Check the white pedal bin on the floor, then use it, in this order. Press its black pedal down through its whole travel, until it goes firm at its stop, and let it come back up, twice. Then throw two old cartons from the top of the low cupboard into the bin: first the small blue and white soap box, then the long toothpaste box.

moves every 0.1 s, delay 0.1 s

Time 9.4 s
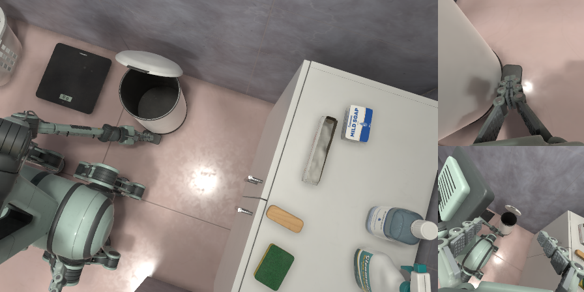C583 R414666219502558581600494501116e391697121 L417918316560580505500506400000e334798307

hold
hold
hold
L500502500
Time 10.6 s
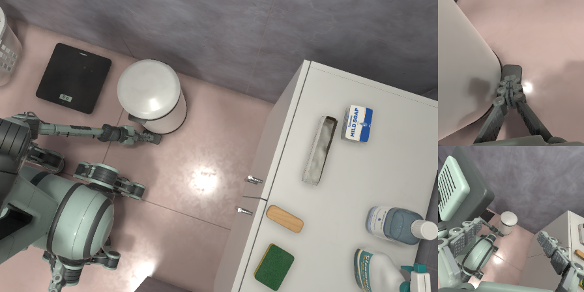C583 R414666219502558582600494501116e391697120 L417919316561579504500506400000e335799305

L501517500
L501516500
L500514500
L500512500
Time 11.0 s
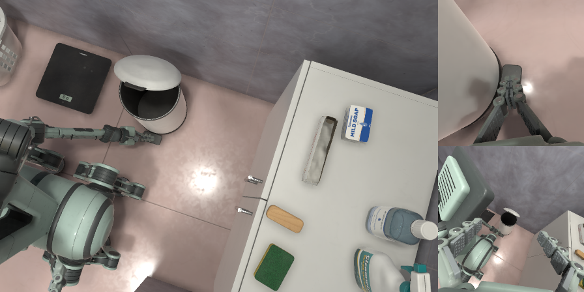C583 R414666219502558582600494501116e391697120 L417924316561579505500506400000e340802302

L500509500
L500507499
hold
hold
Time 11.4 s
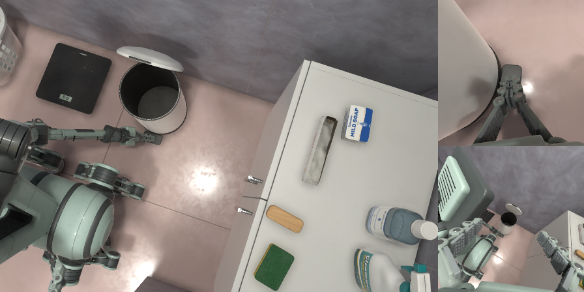C583 R414666219502558582600494501116e391697120 L417926316561579505500506400000e342803301

R501498501 L500505499
R501491501e500492500 L500498499e507493502
R500483501e500483500 L500489499e507484502
R500477500e500477500 L501479501e502478502
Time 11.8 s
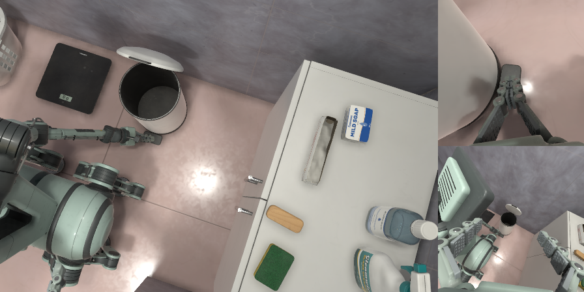C583 R414663219502558582600495501116e391695121 L417924316560580505500506400000e342802301

R500476500e500477501 L501475501e496477504
R500477500e500478501 L500476500e496478503
R500482500e500481499 L499482500e502481499
R500489500e499488497 L500489500e508486496
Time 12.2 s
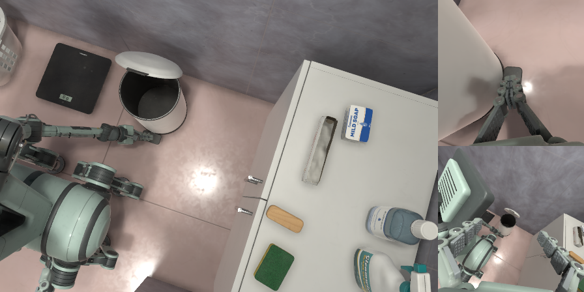C583 R414652219502558581600494501116e391685121 L417914316560580505500506400000e341792302

hold
hold
hold
hold
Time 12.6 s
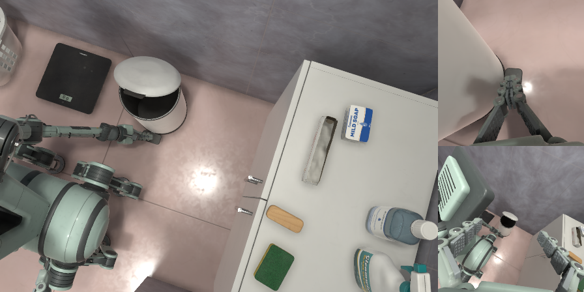C583 R414651219502558582600494501116e391682120 L418913316560580505500506400000e343788301

R500500500
hold
L500499500
L500492498499500500500
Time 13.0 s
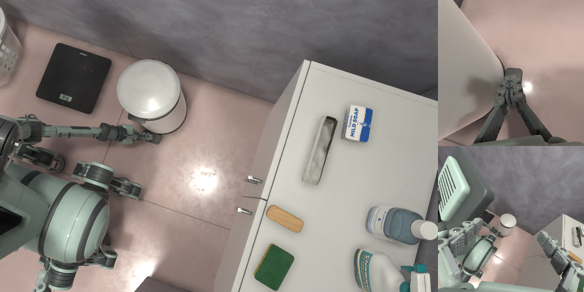C583 R414651219502558581600494501116e391682120 L417912316560580505500506400000e343788301

L499483494497499500500
L496476488495498501500
L493471482494497502500
L494467483495495503500
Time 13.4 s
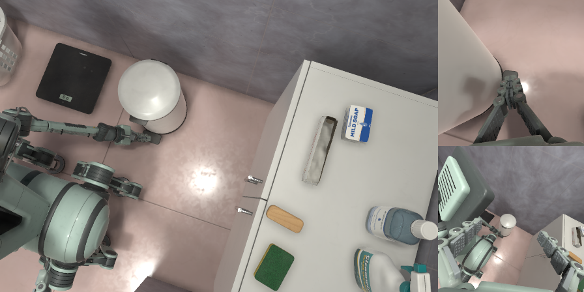C583 R414651219502558581600494501116e391682121 L416904312559581502502501400000e336784307

L495464486497494503500
L496461492498492504500
L498459498500489505500e479483508
L500458504502487505500e479488497
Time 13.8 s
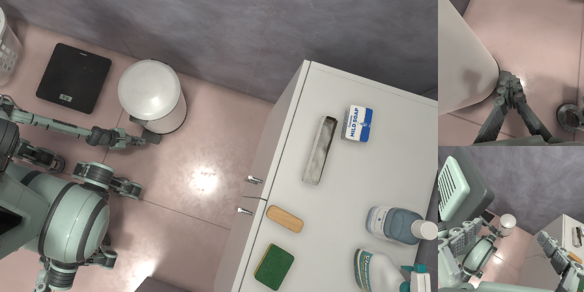C583 R414651219502558581600494501116e391682121 L414887307553584505513497401000e324775315

L500458508503485505500e480492488
L500459510505484503500
L500459512506483502500
L502460518507483499500
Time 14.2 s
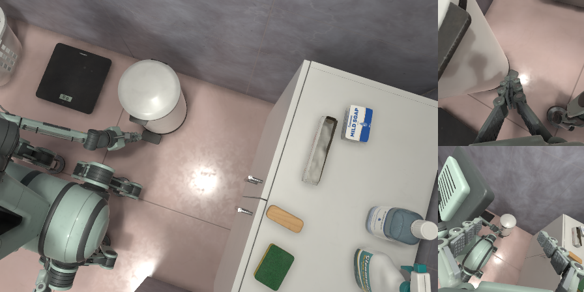C583 R414651219502558581600494501116e391682121 L413869310545587521535504407000e315771311

L505460523507485495500e487499471
L506462520507488493500e488497474
L506465514505491492500e490496479
L504466508504493493500
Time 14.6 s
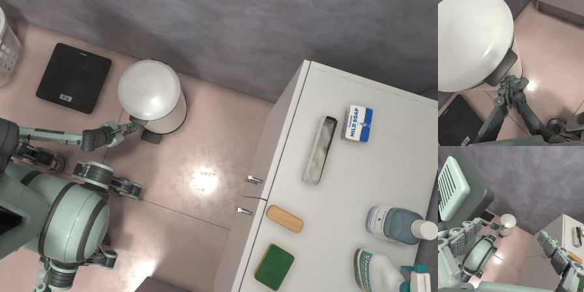C583 R414651219502558581600494501116e391682121 L415851318545581537554509416000e310770301

L502465506503493494500e491494489
L504462509503492494500e494495494
L506460512503492494500e497497500
L507456516504491495500e500500502
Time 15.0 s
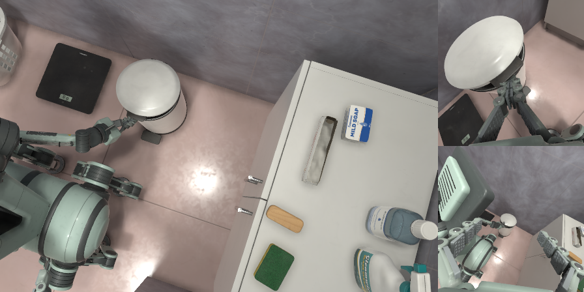C583 R414651219502558581600494501116e391682121 L417835321547576545564506423000e306767296

L508454519504491495500e503503499
L510454521504492495500e506506498
L511455522504492495500
L512457526504492495500
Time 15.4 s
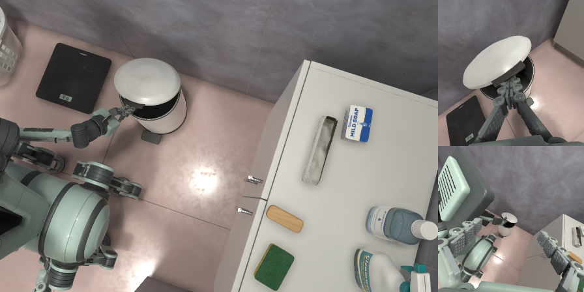C583 R414651219502558581600494501116e391682121 L420815329546570555574505432000e307768296

L513460530504492496500
L514464534504493496500
L515467536504494496500
L515471539503495497500e526512520
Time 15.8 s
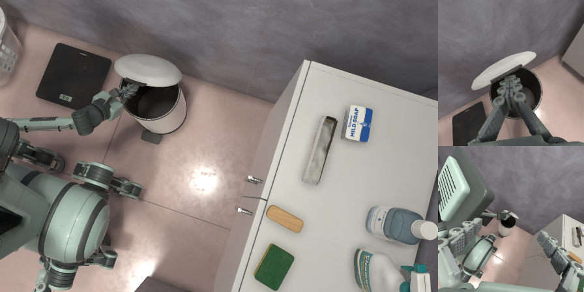C583 R414651219502558581600494501116e391682121 L426798343543564563581503441000e314774302

L516474541503495497500
L517479543502496498500
L517483544501497499500
L516489543500498499500
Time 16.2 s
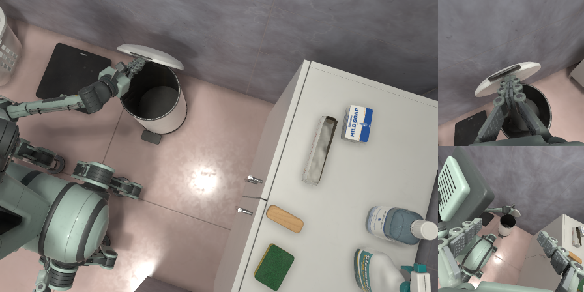C583 R414651219502558581600494501116e391682120 L433787361541561568585502447000e326778313

L515493539500498499500e519499521
L512496531e516499515
L508498523500499500500e511499511
L504499513
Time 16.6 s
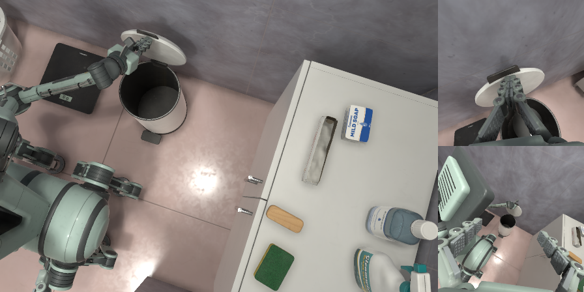C583 R414651219502558581600494501116e391682120 L439784377540561568586501449000e336777323

hold
hold
hold
hold
L507491491497505499500
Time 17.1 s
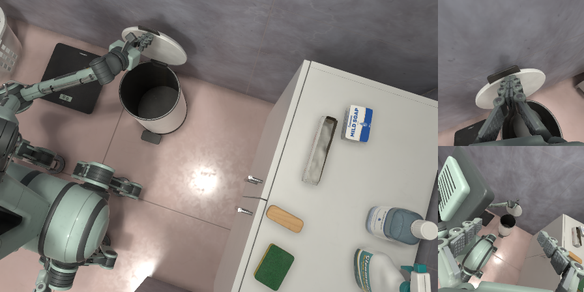C583 R414651219502558581600494501116e391682121 L440784379540561568586501449000e337777325

L516481481494510498500
L523474476493512498500
L530472476492514497500
L535470478493514497500e531495521
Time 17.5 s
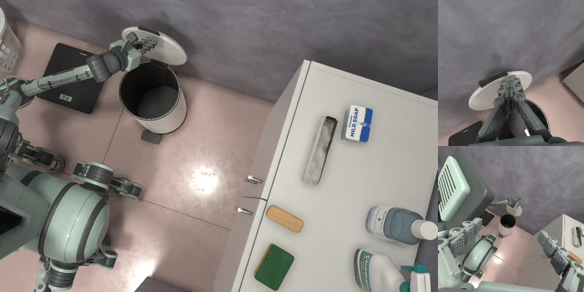C583 R414651219502558581600494501116e391682121 L446777372549565559579495439000e340775330

L538469480493513497500e538495521
L540469481493512497500e540492522
L539468481494512497540e540488521
L538468481494512497540e540486519
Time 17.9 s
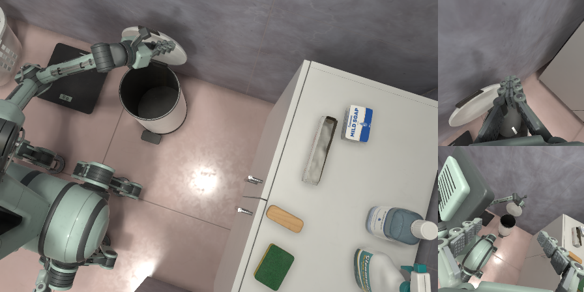C583 R414651219502558581600494501116e391682121 L463763363562567540565484426000e356772340

L538468480493512497540e540484518
L537468479493511498540e541481517
L536467478493511498540e540478515
L536467478493511498540e538475514
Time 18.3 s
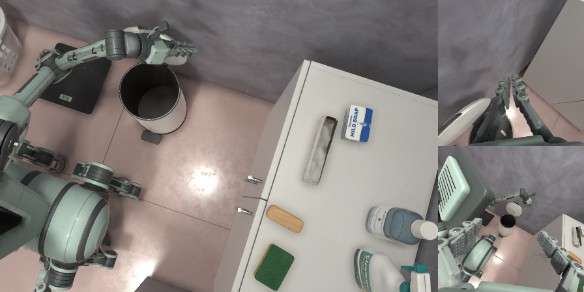C583 R414651219502558581600494501116e391682120 L480749354570569522551474418011e374764348

L536467478493510498540e537472512
L535467478492510499540
L534466477492510498540
L533466476493509498540
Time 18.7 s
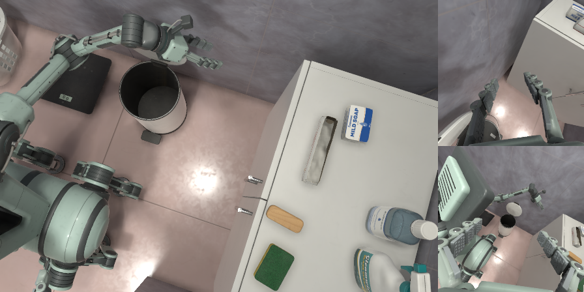C583 R414651219502558581600494501116e391682120 L495734344572569503537464414067e391751354

L533466475493509498535
L531467475492509497500
L528469476491508497500
L524475478492506497500e515474501
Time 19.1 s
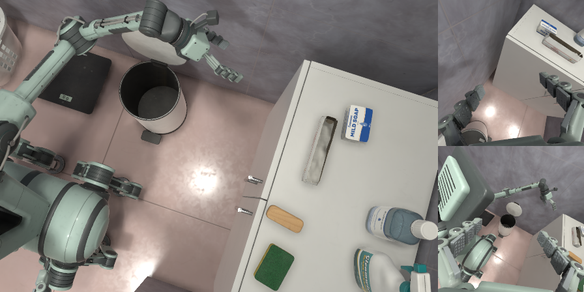C583 R414651219502558581600494501116e391682120 L510719333573567485525455414116e402733359

L520480480493505497500
L519483481494505496500
L519485481495504496500
L520486480496504497500
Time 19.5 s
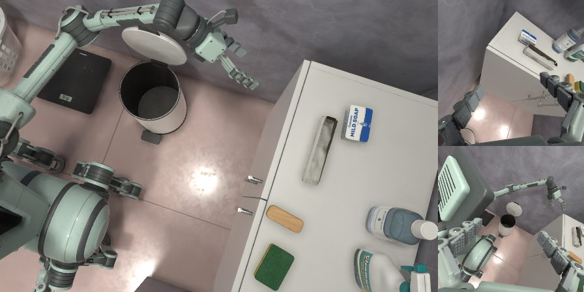C583 R414651219502558581600494501116e391682120 L519710325573563473516445418116e409722359

L522487479497504497500
L526487478500504498500
L530488476502503498500
L535489473506502498500
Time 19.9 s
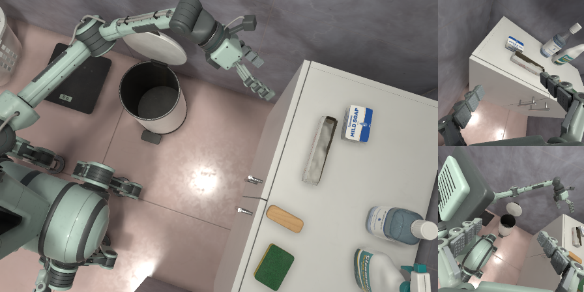C583 R414651219502558581600494501116e391682120 L528703316573560466510442419116e421722351

L539492471510501499500
L542494472513500498500
L541498476516499496500
L538503482518499495500
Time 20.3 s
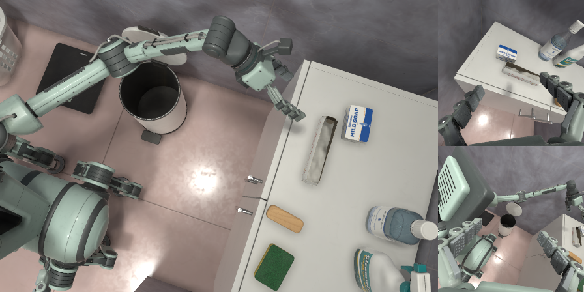C583 R414651219502558581600494501116e391682120 L545699304572563472507453412116e438717334

L536507486518500494500
L535511489518501493500
L534516491517502492500
L533521493515502493500
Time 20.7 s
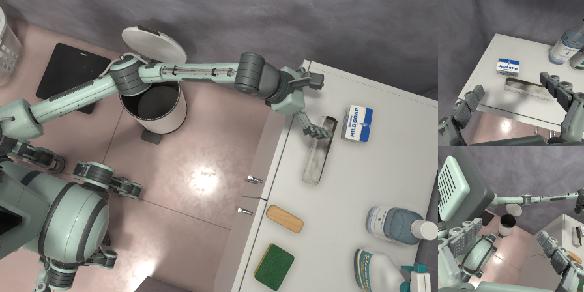C583 R414651219502558581600494501116e391682120 L561702297577563489504478402116e446711321

L531525495513503494500
L526524497510503495500
L520522499506502496500
L511513500
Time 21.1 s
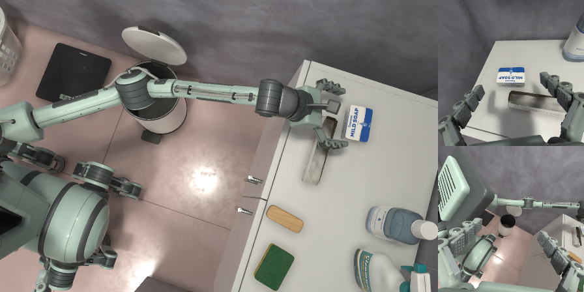C583 R414651219502558581600494501116e391682120 L574711295581558497498497400116e449712313

L503506500501500499500
hold
hold
hold
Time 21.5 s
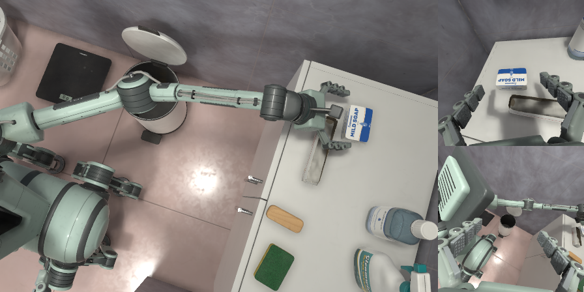C583 R414651219502558581600494501116e391682120 L577714295583556498497500400116e450713312

hold
L507508500500501500500
L515517501
L516519501500501500500
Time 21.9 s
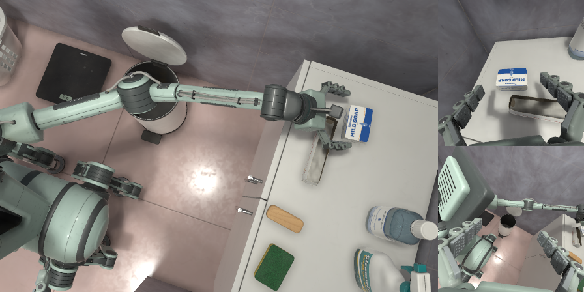C583 R414651219502558581600494501116e391682120 L578715295583556497497500400116e450713311

L514516498500502500500e503485492
L512515500e502479498
Re500501500 L509516502e501481497
Re500500500 L507517500500500500460e501484496
